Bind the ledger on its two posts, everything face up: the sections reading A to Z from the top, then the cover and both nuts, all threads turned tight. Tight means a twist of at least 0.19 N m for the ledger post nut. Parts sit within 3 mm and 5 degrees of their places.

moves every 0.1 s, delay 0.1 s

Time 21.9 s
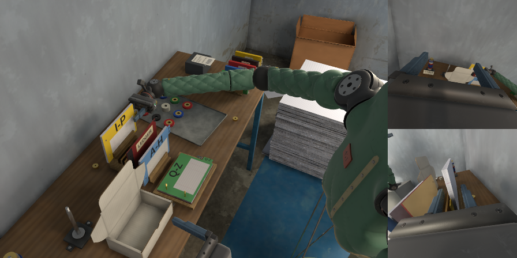C544 R433736513459500409409499541039e582726571 L483652330415507553552488585110e562766275

hold
hold
R501494499
R501475499
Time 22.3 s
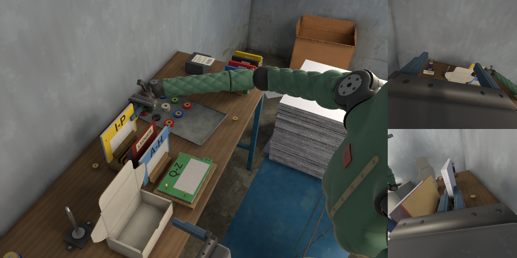C544 R433736513458500409409500542009e583726571 L483653329415508553552488585110e562766275

R503454499500500499500
R509446501497500495500
R516452501494500489500
R520459502492500485500e510475515
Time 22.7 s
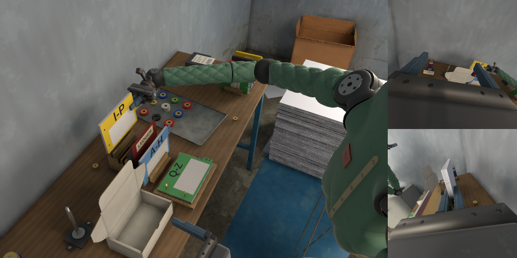C544 R436717513458501409410509542009e586717576 L483653329415507553552488585110e562766275

R523465503492500483500
R525474501492500482500
R528482497492500483500
R531494492492500483500
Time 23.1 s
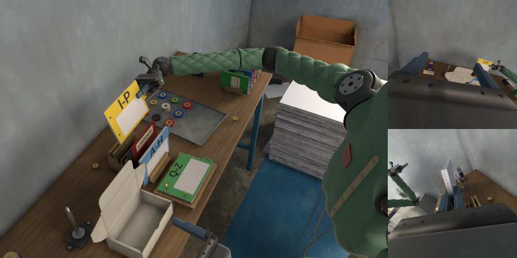C544 R444707514459502409414533540009e592708582 L483652329415507553552488585110e562766275

R533505488492500483500
R537515483492501482500
R539521481492501482500
R540524480492500483500
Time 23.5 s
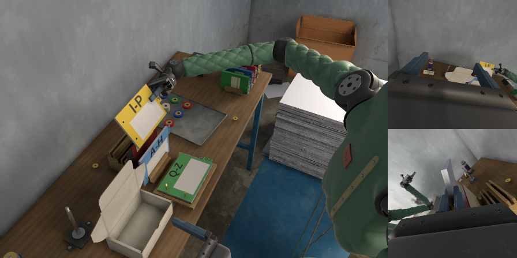C544 R458711509458503409427558536009e604701588 L483652329415507553552488585110e562766275

R539523481492500483500
R539524481492500482500
R539524480492500482500
R538525480492500483500
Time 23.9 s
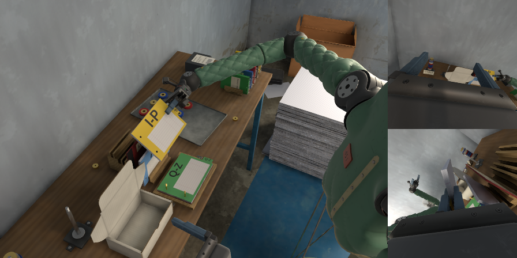C544 R474722502458504409445578529009e615696591 L483652329415507553552488585110e562767275

R535526481492500483500
R530529481492500482500
R525532482492501483500e501504499
R519535482492501483500e497512497
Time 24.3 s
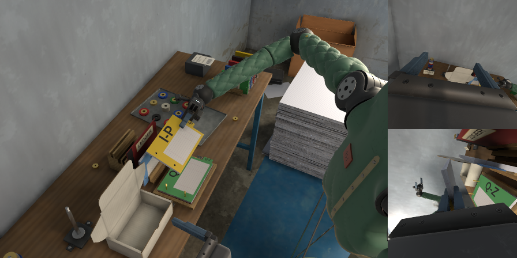C544 R488734494458505409468593519009e621693593 L483652329415507553552488585110e562767275

R515537482492501483500e494519495
R512541481492500482500
R509539483492500483500
R505528488494500488500
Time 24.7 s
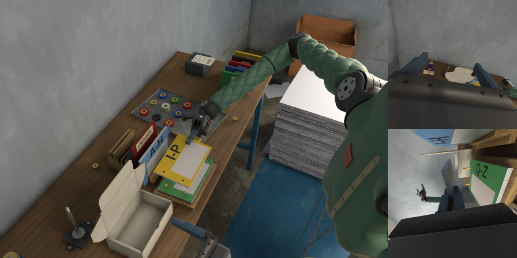C544 R494751487459505409493599509009e620698591 L483653329415508553552488585110e562766275

R504516493497501493500
R503505496
R502500498
hold
